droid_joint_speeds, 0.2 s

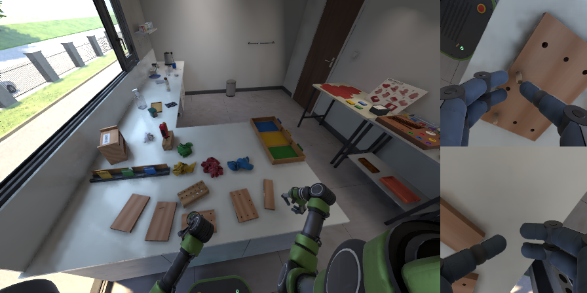R joints 40 3 104 37 -95 112, 434 -437 904, -3 -1 -100, -82 -58 3, 14, tips 0 -16 130, 12 15 130, -12 14 130. L joints -38 -14 116 -39 -84 -116, 379 82 881, 2 3 -100, 88 47 4, 13, tips 0 15 145, 12 -15 146, -12 -14 147. Torso joints 699. Base. Head -6 43. Camera 115 -10 1710, 72 -7 -69, -10 -99 0

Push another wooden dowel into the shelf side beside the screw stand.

[0.00, 0.01, -0.01, 0.00, 0.00, 0.00, 0.89, 0.000, 0.000, 0.000, 0.000, 0.000, 0.000, 0.000, 0.000, 0.000, -0.22, -0.12, -0.01, -0.26, 0.07, 0.29, 0.90, 0.000, 0.000, 0.000, 0.000, 0.000, 0.000, 0.000, 0.000, 0.000, 0.000, 0.000, 0.000, 0.00, 0.00, 0.00]
